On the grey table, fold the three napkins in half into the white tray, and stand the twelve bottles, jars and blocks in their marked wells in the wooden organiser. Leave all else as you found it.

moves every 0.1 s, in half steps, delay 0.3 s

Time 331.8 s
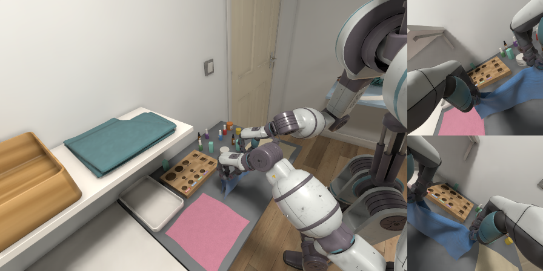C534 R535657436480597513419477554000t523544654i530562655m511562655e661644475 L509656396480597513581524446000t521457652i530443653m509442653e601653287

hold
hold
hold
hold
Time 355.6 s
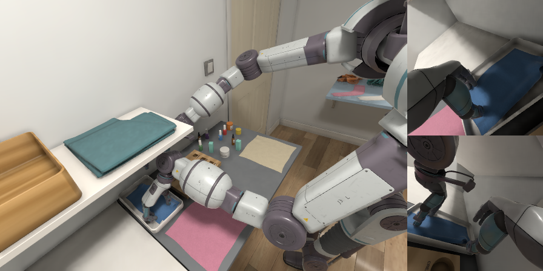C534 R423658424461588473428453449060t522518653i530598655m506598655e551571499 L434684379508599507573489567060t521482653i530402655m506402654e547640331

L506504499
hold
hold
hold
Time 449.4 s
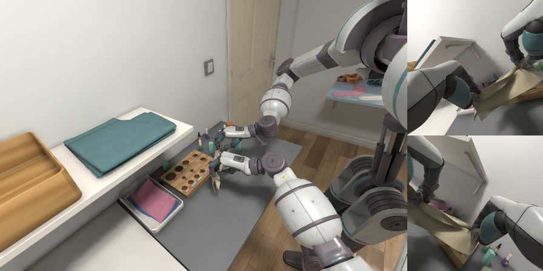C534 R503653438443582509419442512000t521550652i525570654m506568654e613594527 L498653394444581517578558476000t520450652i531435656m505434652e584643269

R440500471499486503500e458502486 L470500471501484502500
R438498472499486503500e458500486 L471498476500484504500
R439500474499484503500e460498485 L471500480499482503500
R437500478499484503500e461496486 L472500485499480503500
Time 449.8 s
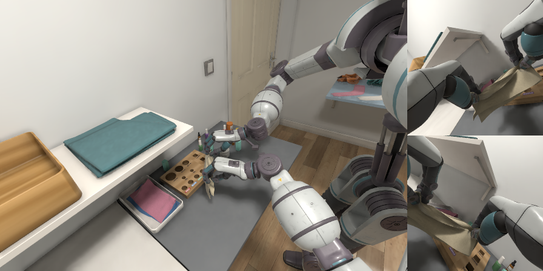C534 R490652431441580503420440503000t521550652i525570654m506568654e603594523 L491652387441580512579560486000t520450652i531435655m506434652e585643269

R435498482498486501500e458494486 L470498490501480502500
R432500485500486500500e458492486 L468500494498480501500
R431500484500486500500e458492486 L466498498498480501500
R431496487499486503500e459490483 L464496499498478501500
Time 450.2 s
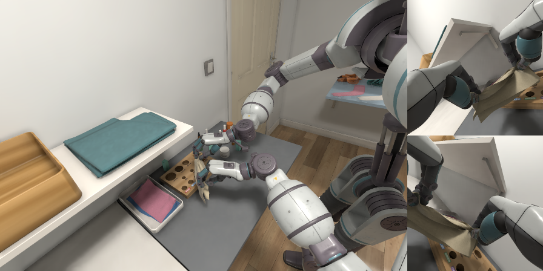C534 R476652426440580496421440495000t521550652i525570654m506568654e595594520 L484652383439579504579561497000t520450652i531435655m506434652e585646275

R432500488498484501500 L462500500500478500500
R428498490500484500500 L462500503501480502500e480512552
R430500489500486500500 L462500503501480502500
R429500488499486503500 L458498500498480501500
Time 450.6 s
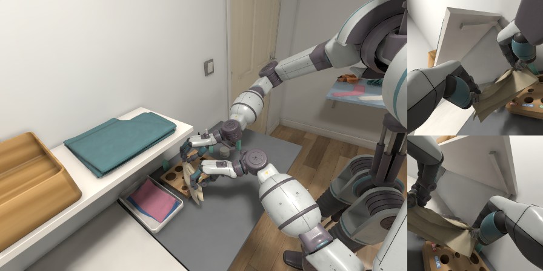C534 R461652422440579490422439486000t521550652i525570654m506568654e585592517 L477652382439579494579561508000t520450652i531435656m506434652e583650286

R431498487499486503500e458496474 L456496501498480501500
R431498487498486501500 L458500500498480501500
R429498488500488500500 L455500500500482500500
R429502488500488500500 L453500501500484500500
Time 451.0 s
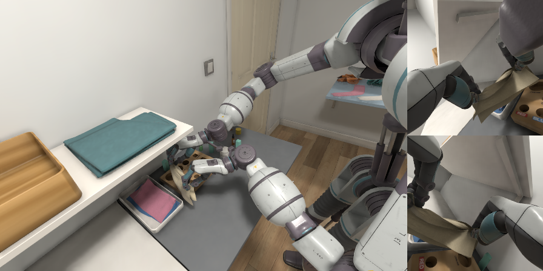C534 R446652419441579483424439478000t521550652i525571654m506568654e576591511 L468652382440579485576562520000t520450652i531435656m506434652e579652297

R426498487500488500500 L450498503501486502500e464494541
R427498489500488500500 L447500502500486500500
R428498486500488500500 L445500503500486500500
R429502485500488500500 L447502502500486500500e449484532
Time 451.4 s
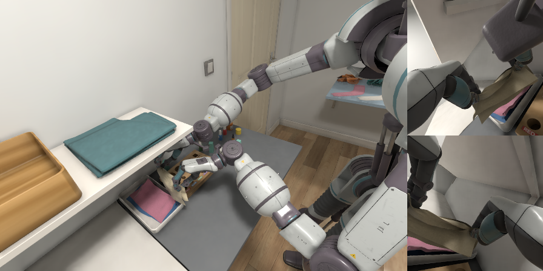C534 R431652416443579478426439471000t521550652i525570654m506568654e567591504 L459652382442578478573562529000t520450652i531435656m506434652e573652307

R433500483499490503500 L448500499500486500500e435476517
R434498480499490503500 L445496491500486500500e443478519
R438502472500490500500 L448500488500488500500e463484523
R441500469500492500500 L452502483500490500500e471488518
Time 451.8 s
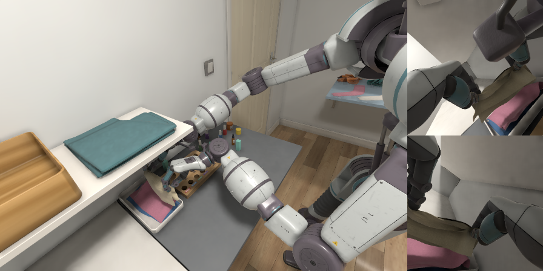C534 R416652413445579473430438465000t521550652i525571654m506568654e558593493 L447652382445578472569562536000t520450652i531435656m506434652e562648314

R443502465501496502500 L452504476500492500500e475488506
R447514460500496500500 L451512467500494500500e478490495
R450514458 L454514463
R455512462501498502500 L458514462501498502500
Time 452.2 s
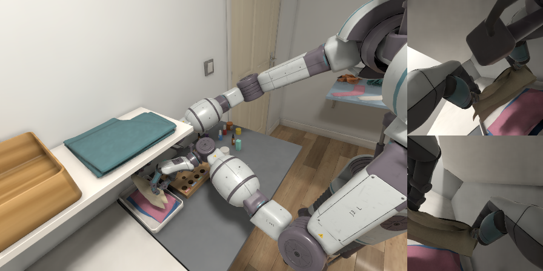C534 R403652406447579469432439460000t521550652i525571654m506568654e549595479 L437652378447578467566562542000t520450652i531435656m506434652e555645318

R467512469 L468512468
R477508479 L479508478500498500500
R488504488 L488504488
L496502498500500500500
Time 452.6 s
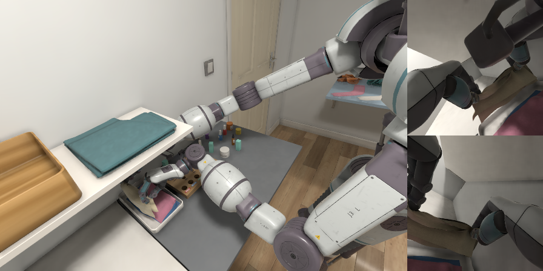C534 R394656398448579468433439459000t521550652i525571654m506568654e542598462 L428656370448578466565562543000t520450652i531435656m506434652e552644315

hold
hold
hold
hold
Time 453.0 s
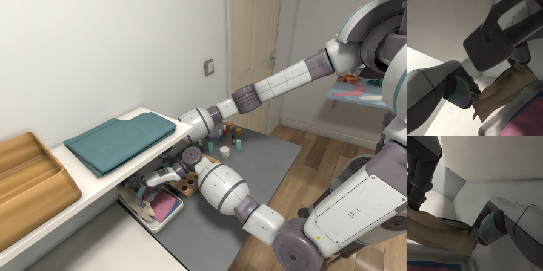C534 R393656397447579468433438459000t521550652i525571654m506568654e541599459 L426656369448578466565562544000t520450652i531435656m506434652e552644315

hold
hold
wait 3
R501506502 L503506501
R503512501500498500500 L504512502
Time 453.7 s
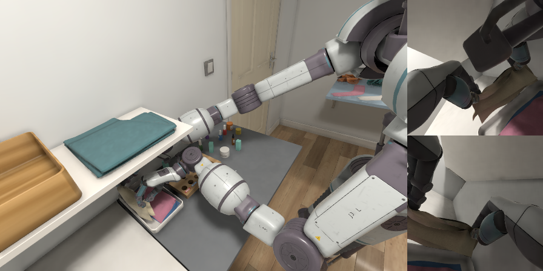C534 R393656397447579468433438459000t521550652i525571654m506568654e541599459 L426656369448578466565562544000t520450652i531435656m506434652e552644315

R504518502 L505520504
R505520504 L506522506501500497500
R507524507 L507524507
R508526509 L509524511
R510526513501500497500 L512524512
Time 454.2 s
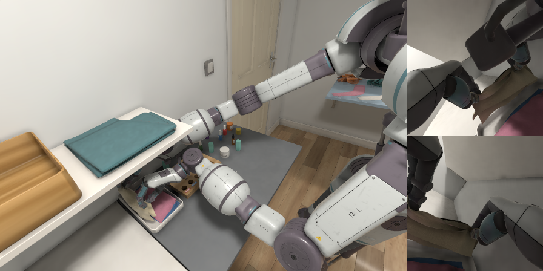C534 R393659397447579468433438458000t521550652i525571654m506568654e542601457 L427659369448579466565562544000t520450652i531435656m506434652e553644316

R511524514 L511524514502500499500e505502504
R512520516 L511524514
R514522515501500497500 L512522516501500497500
R512522516502500496500 L514522515502500496500
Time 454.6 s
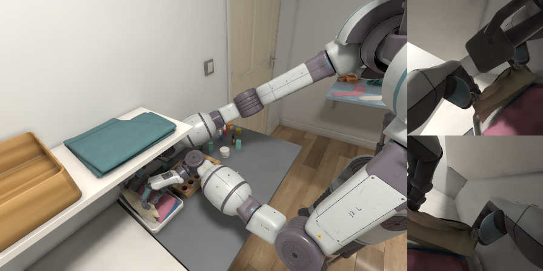C534 R395664399448579468432439458000t521550652i525571654m506568654e543603457 L429664371449579466566561544000t520450652i531435656m506434652e554645317

R512520516502500496500 L513518518502498496500
R515520517502500496500 L515520517502498496500
R516520518502500496500 L516518518504498495500
R514518519504498495500 L515518517504498495500
